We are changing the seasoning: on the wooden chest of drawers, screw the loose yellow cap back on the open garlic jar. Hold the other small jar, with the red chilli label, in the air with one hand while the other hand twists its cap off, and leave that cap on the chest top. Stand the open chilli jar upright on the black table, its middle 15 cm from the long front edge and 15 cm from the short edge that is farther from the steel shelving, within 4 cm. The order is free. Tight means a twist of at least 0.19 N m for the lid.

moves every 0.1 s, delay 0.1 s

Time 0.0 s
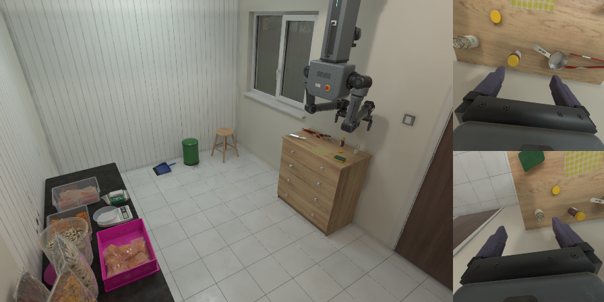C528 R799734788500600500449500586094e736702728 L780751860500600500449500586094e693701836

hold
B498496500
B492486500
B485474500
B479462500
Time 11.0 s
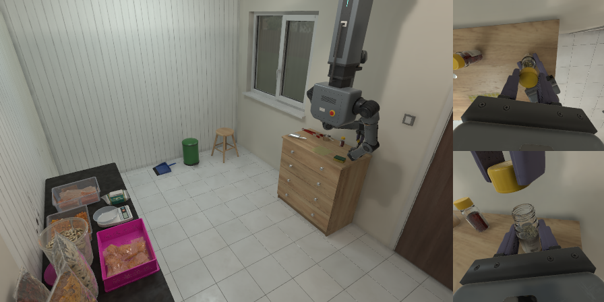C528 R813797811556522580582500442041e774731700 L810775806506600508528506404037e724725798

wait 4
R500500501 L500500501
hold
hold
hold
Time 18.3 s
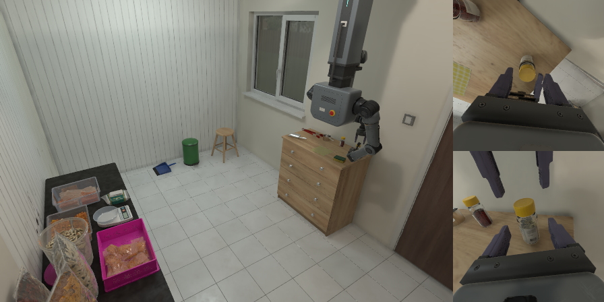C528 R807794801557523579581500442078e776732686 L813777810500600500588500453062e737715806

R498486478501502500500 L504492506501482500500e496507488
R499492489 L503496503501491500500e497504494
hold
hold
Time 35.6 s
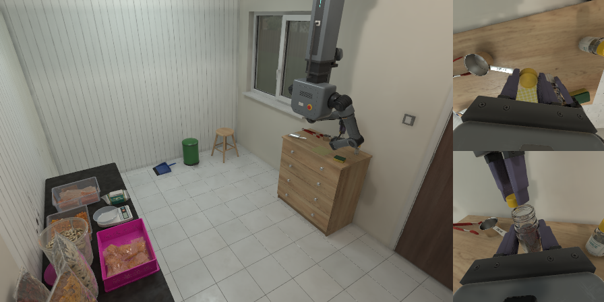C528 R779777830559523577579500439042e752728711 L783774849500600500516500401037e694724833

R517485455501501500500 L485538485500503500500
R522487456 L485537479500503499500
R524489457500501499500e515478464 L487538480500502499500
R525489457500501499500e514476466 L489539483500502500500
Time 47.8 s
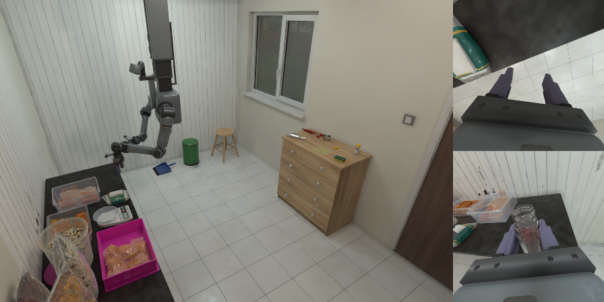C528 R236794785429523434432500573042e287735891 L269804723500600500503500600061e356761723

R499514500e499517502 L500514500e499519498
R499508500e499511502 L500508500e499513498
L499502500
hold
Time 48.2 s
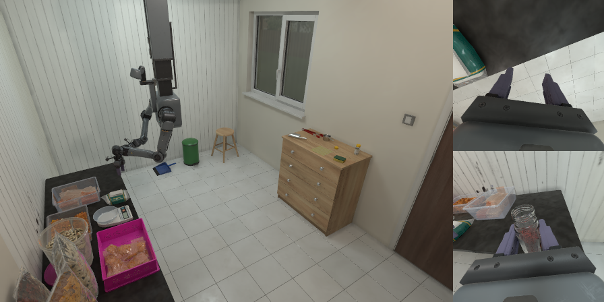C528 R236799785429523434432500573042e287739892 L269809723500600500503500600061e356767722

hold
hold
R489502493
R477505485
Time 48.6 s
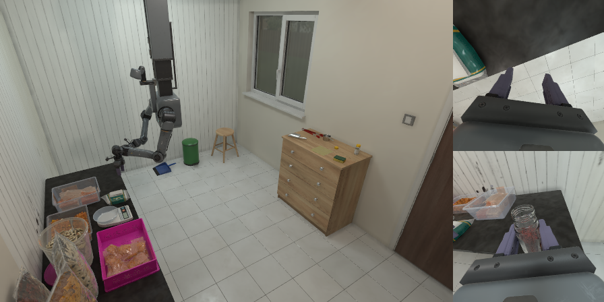C528 R235799785429523433432500573042e286740891 L269809723500600500503500600061e356767722

R466506479
R461507476500501500500
R460507476
R460509476
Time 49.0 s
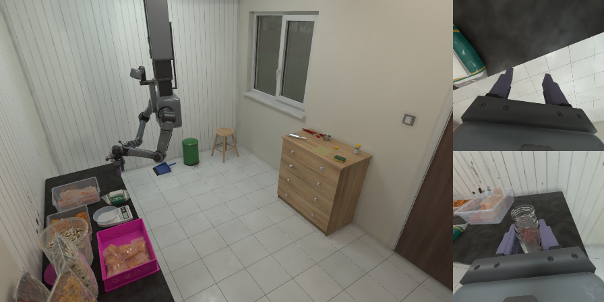C528 R220802775428523434432500573042e281744880 L269809723500600499503501600061e356767722

R461513476
R464519478500501500500
R471528482
R480534487
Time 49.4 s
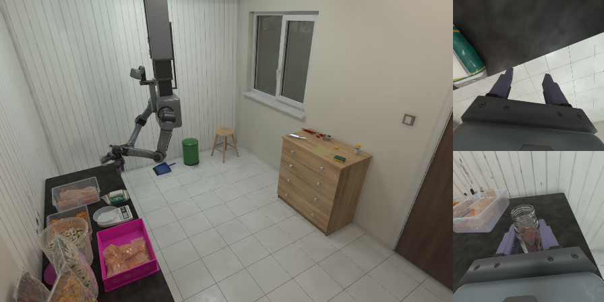C528 R203810765428522434433500574042e278749862 L268809723500600499503501600061e356767722

R488532493
R495527497
R499521500
R500514501
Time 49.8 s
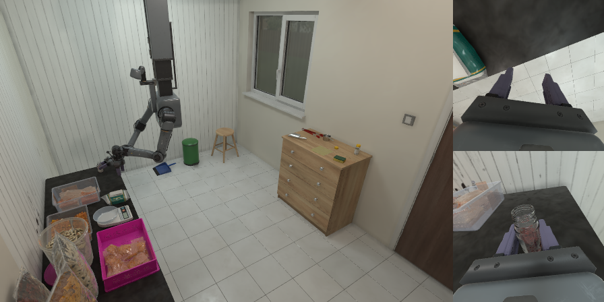C528 R198823762428522434433500574042e282754848 L269809723500600499503501600061e356767722

R500507501
hold
hold
hold
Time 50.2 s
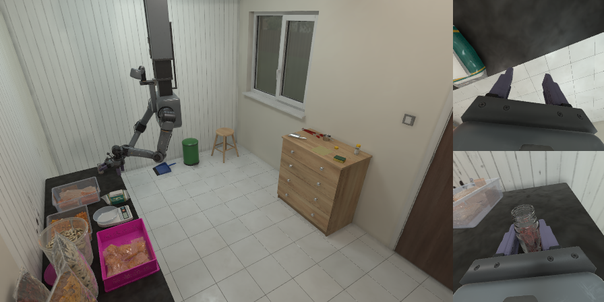C528 R198825762428523435433500574042e282754847 L268809723500600500503500600061e356767722

hold
R501502501501500500536
R502501502
R509500508
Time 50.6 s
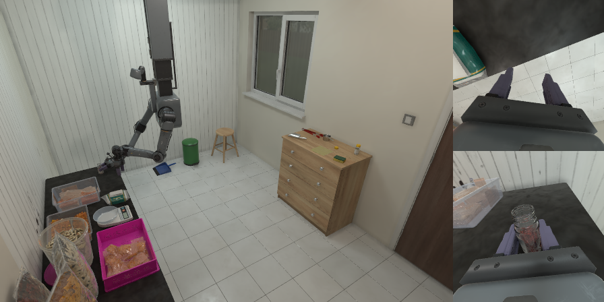C528 R198825762428523435433500574042e282754848 L268809723500600500503500600061e356767722

R519498516
R525493523
R528489526500500500519
R528483525e501488542
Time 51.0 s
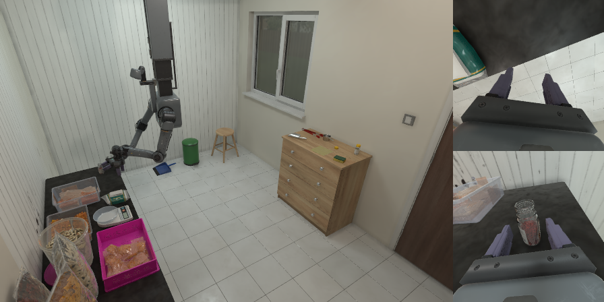C528 R207823770428523435433500574082e284753864 L269809723500600500503500600061e356767722

R526479522e500485539
R520478519e501486532
R516482514e501489524
R509490507
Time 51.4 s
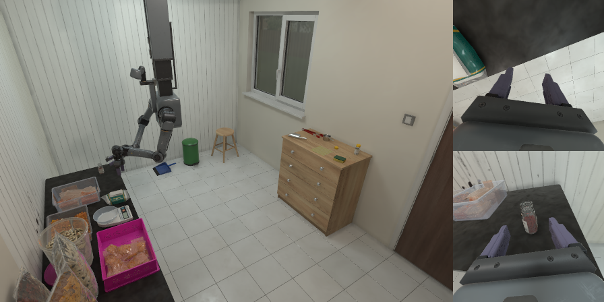C528 R218814779428523435433500574081e284746879 L269809723500600500503500600061e356767722

R502497501500500500503
hold
R500500499
hold
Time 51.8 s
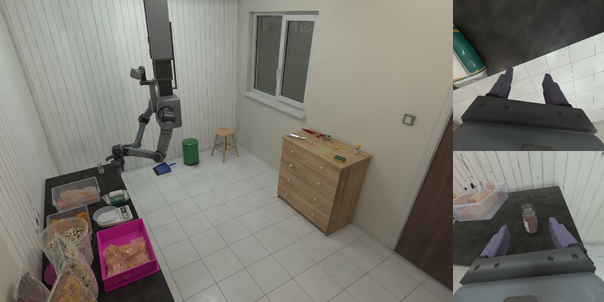C528 R219812780428523435433500574084e284746879 L269809723500600500503500600061e356767722

hold
hold
hold
hold
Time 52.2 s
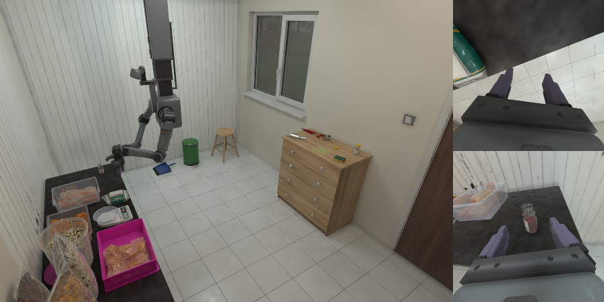C528 R219812780428523435433500574084e284746879 L269809723500600500503500600061e356767722

hold
hold
hold
hold
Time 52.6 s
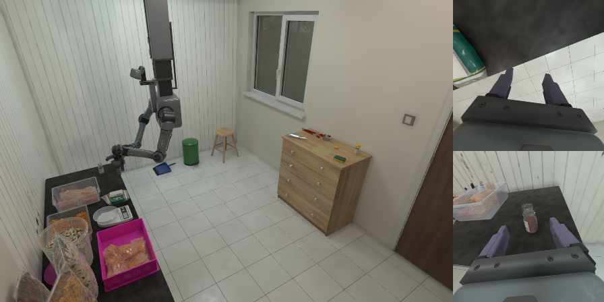C528 R219812780428523435433500574084e284746879 L269809723500600500503500600061e356767722

hold
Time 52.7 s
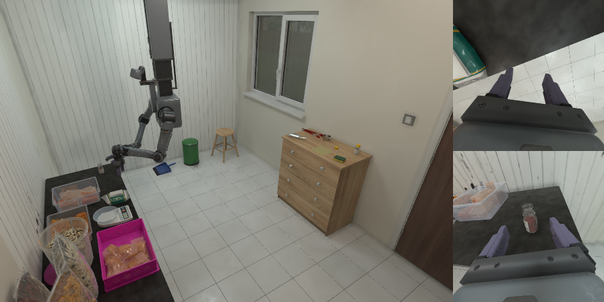C528 R219812780428523435433500574084e284746879 L269809723500600500503500600061e356767722

hold
hold
hold
hold
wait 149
done
